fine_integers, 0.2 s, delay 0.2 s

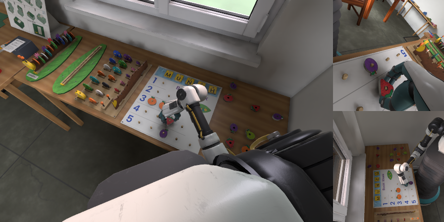R 373 -169 788, 0 0 -100, 28 96 0, 35, tips 15 21 124, 23 70 125, 6 71 125, -10 43 56, -22 42 51. Base. Camera 56 -27 1497, 46 -18 -87, -36 -93 0
37257,-16939,78764,-4475,-31074,17,3475,1512,2070,12418,2323,7036,12529,585,7054,12515,-1010,4254,5600,-2175,4164,5121,0,0,0

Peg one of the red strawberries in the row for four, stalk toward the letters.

37280,-17017,77897,-4483,-31085,23,4018,1469,1709,12444,2361,7372,12551,599,7413,12572,-1057,4209,5636,-2104,4076,5203,4,-3,0
